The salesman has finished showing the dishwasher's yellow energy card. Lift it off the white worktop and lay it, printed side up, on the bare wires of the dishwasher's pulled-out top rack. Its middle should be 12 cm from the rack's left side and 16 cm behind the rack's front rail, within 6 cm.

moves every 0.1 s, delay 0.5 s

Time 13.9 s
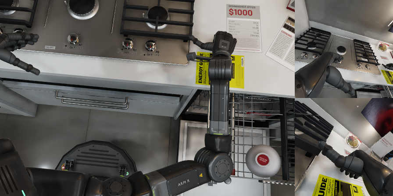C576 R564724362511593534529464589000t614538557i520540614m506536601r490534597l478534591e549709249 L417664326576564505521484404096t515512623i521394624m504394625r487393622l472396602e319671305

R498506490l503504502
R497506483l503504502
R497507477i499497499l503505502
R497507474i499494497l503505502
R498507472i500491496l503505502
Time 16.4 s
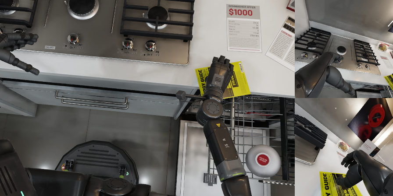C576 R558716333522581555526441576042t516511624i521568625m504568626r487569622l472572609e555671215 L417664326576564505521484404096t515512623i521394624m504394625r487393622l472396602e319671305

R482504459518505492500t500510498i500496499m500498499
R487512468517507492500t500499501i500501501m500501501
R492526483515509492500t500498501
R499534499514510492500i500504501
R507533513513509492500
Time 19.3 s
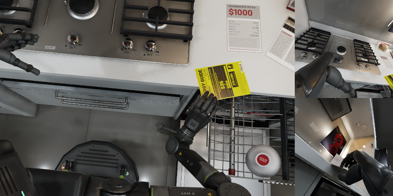C576 R552729310556519581511402516028t515525624i521568625m504568626r487569622l473571610e556691221 L417664325576564505521484404096t515512623i521394624m504394625r487393622l472396602e319671305

Re498509490
Re497511488
Re495516482
Re493520478
Re490525474
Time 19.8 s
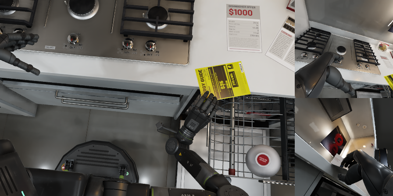C576 R552729311556519581511402516028t515525624i521568625m504568626r487569622l473571610e556693219 L417664325576564505521484404096t515512623i521394624m504394625r487393622l472396602e319671305

Re486530472
Re482534471
Re478537471
Re475538473
Re473538477
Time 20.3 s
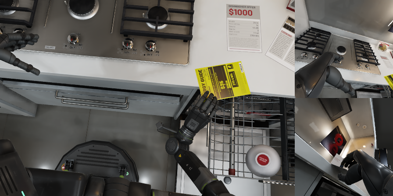C576 R552729310556519581511402516028t515525624i521568625m504568626r487569622l473571610e554699211 L417664326576564505521484404096t515512623i521394624m504394625r487393622l472396602e319671305

Re470538480
Re467538483
R499499499e472530489
Re484517494
hold
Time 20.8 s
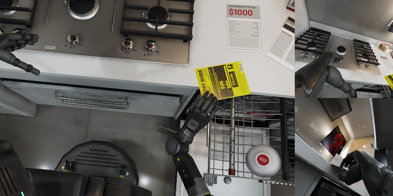C576 R552729310556519581511402516028t515525624i521568625m504568626r487569622l473571610e545716198 L417664325576564505521484403096t515512623i521394624m504394625r487393622l472396602e319671305

hold
Rt500501500i500499500m500499500r500499500
Rt500506500i500495500m500494500r500495500l500495500
hold
Rt500505500i500495500m500494500r500494500l500495500
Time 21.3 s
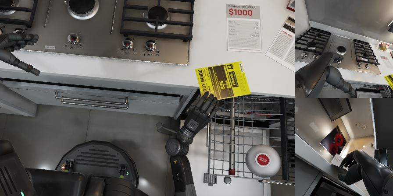C576 R552729310556519581511402516028t515525624i521568625m504568626r487569622l473571610e532731190 L417664325576564505521484404096t515512623i521394624m504394625r487393622l472396602e319671305

Rt500504500i500495500m500494500r500494500l500494500
Rt499504500i500495500m500494500r500494500l500494500
Rt499505500i500494500m500494500r500494500l500494500
Rt500505500i500494500m500494500r500494500l500494500
Rt500505500i500494500m500494500r500494500l500494500
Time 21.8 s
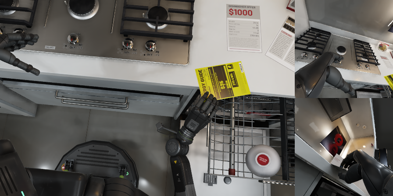C576 R552729310556519581511402516018t515530625i521564625m504563626r487564622l472567610e532732190 L417664325576564505521484403096t515512623i521394624m504394625r487393622l472396602e319671305

Rt500505500i500494500r500495500l500494500
Rt500505500
R499495499t500504499i500497499m501498499r500496500l500495500
R497489498t501510496i500495497m501496497r500496500l501495500
R496483496500500498500t502516493i499492496m501494497
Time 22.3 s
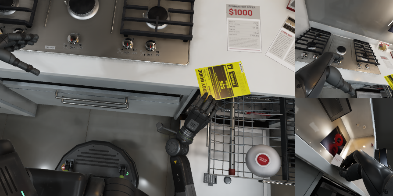C576 R552729310556519581511402516003t515537625i521555626m504554626r487555622l472558610e532731190 L417664325576564505521484404096t515512623i521394624m504394625r487393622l472396602e319671305

R495478494501500496500t502517493i499491496r501497498
R499473492499499496500i499490496r501497498
R503466489496498499500
R510467487492497503500i499489496r500499500e506467477
R517474486489495506500e501468474
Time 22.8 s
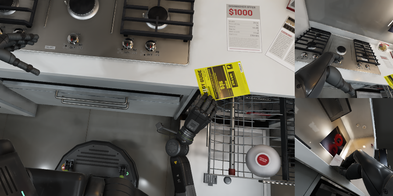C576 R552726310556519581511402516000t515540624i521552626m504551625r487549622l472550610e532731190 L417664325576564505521484404096t515512623i521394624m504394625r487393622l472396602e319671305

R523483483489494507500e491478472
R529486478490493506500e480493472
R530488473492493504500e474503475
R530491469495494502500e472512481
R526495467497496500500r500498499e467528489
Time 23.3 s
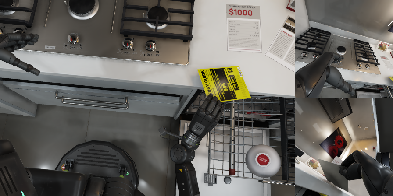C576 R554713305553524581509403523000t516541624i521552626m505550625r488548622l473549610e533722183 L417664325576564505520484403096t515512623i521394624m504394625r487393622l472396602e319671305

R524498465e462545501
R522501464500499499500e459557514
R520505464502499499500e462555523
R518509464503498498500
R517512465504497497500
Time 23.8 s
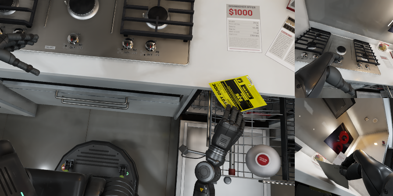C576 R568708292541540582513408538000t516541624i521552626m505550625r488548622l473549610e525718170 L417664325576564505521484403096t515512623i521394624m504394625r487393622l472396602e319671305

R516519468504495497500
R515527473503493497500
R513533480503491497500
R510536487503489497500
R509536493502487497500
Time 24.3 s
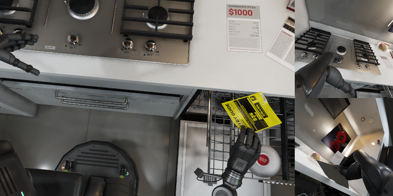C576 R579710274540537584510407536000t516541624i521552626m505550625r487548622l473549610e507742177 L417664325576564505521484403096t515512623i521394624m504394625r487393622l472396602e319671305

R509535496502485497500
R506525497501488497500t500515494r501497499
R503512499e511498508
hold
hold
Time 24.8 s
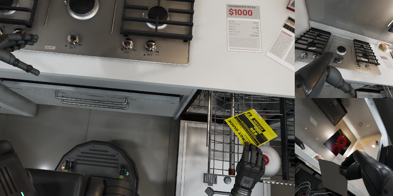C576 R585725263530529591500405531000t516541624i521552626m505550625r487548622l473549610e503752189 L417664325576564505521484403096t515512623i521394624m504394625r487393622l472396602e319671305

hold
R499508501497500502500
R499517501494500503500
R498522500492501504500
R498521499492501504500
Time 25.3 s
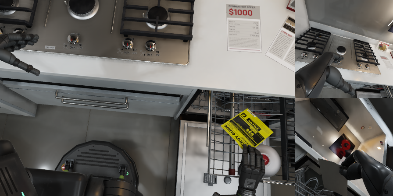C576 R587734263519527594493404529000t516541624i521552626m505550625r488547622l473549610e509752194 L417664325576564505521484403096t515512623i521394624m504394625r487393622l472396602e319671305

R498521498491502505500
R499519498491502506500
R498512499494501504500
hold
R499500500499500500500
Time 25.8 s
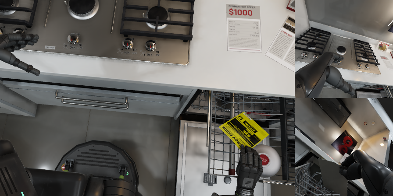C576 R587740262518535592497407536000t516541624i521552626m505550625r488547622l473549610e509751192 L417664325576564505521484403096t515512623i521394624m504394625r487393622l472396602e319671305

hold
hold
R499498501
R499499501499500500500t500512496i499492497m500498499r500498499
R499505501494501503500t500504499i500497499m500499500r500499500
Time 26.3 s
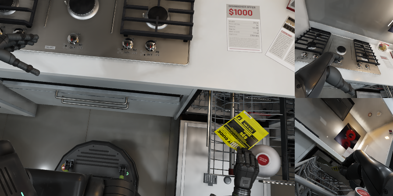C576 R587748262517545588504411545000t516541624i521552626m505550625r488547622l473549610e507750188 L417664325576564505521484403096t515512623i521394624m504394625r487393622l472396602e319671305

R499511501487502506500t500499500i500501500m500501500r500501500e500491486
R499513501483503507500t500499500m500501500r500502500l500502500
R499512501482502506500t500499500i500502500m500502500r500503500l500503500
R499511500481501505500t500499500i500503500m500503500r500503500l500504500
R499510498480500504500t500495499i500507499m500508499r500507500l500506500
R499508495481500504500t500488499i500515499m500513499r500513500l499514500
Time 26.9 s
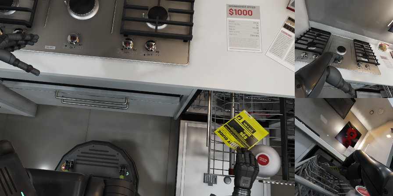C576 R587749261516550585506414550000t516539624i521553626m504550626r487547622l473549610e507749187 L417664325576564505521484403096t515512623i521394624m504394625r487393622l472396602e319671305

R498506493481500504500t499480499i500519498m500515500r500518501l500520500
R497501489480500504500t499480500i500518500m500517501r500518500l499517500
R496494487482500503500t500482500i500515500m500518500r500517500l500516500
R496484489488500502500t500491501i500509501r500512500l501512500
R497475494r500511500l501509499e504482491
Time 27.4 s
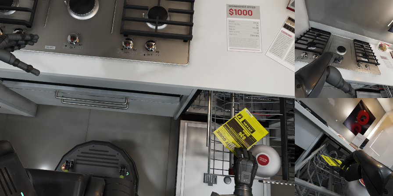C576 R586757260512576564514435574008t516535624i521558625m504557625r487553622l473554610e511739177 L417664325576564505521484403096t515512623i521394624m504394625r487393622l472396602e319671305

R498470498l500506499e500494496
R498467499500502500500t500501500e498501499
R496458500501507499500e493508500
R493447501503512499500e490509499
R491440503504516499500e491503496
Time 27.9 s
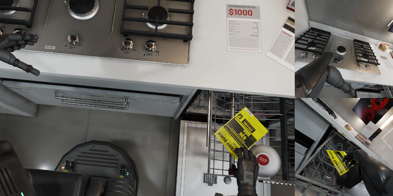C576 R585755254508590542517457589057t515510624i521583625m504581625r487579622l473581610e518722167 L417664325576564505521484403096t515512623i521394624m504394625r487393622l472396602e319671305

R491444503503516499500e495502498
R494463503502511499500e499503501
hold
hold
hold
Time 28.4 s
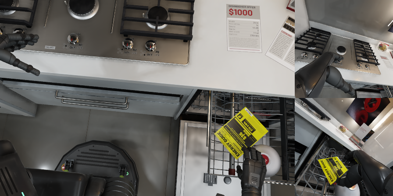C576 R584735253514589543527455585057t515511625i521583625m504582625r487584622l472585609e515722166 L417664325576564505521484403096t515512623i521394624m504394625r487393622l472396602e319671305

hold
hold
hold
hold
hold
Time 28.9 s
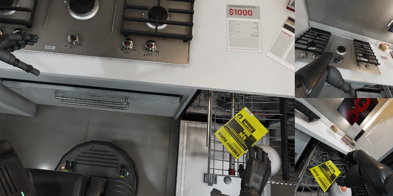C576 R582722254520588542537453580057t515511625i521583625m504582625r487584622l472585609e514723165 L417664325576564505521484403096t515512623i521394624m504394625r487393622l472396602e319671305

hold
hold
hold
hold
hold
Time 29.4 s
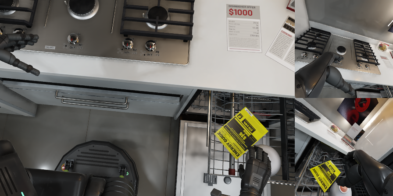C576 R582723254520588543537453580057t515511625i521583625m504582625r487584622l472585609e514723165 L417664325576564505521484403096t515512623i521394624m504394625r487393622l472396602e319671305

hold
hold
hold
hold
hold
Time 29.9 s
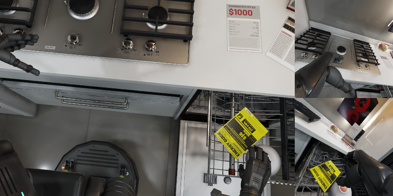C576 R582723254520588543537453580057t515511625i521583625m504582625r487584622l472585609e514723165 L417664325576564505521484403096t515512623i521394624m504394625r487393622l472396602e319671305

done
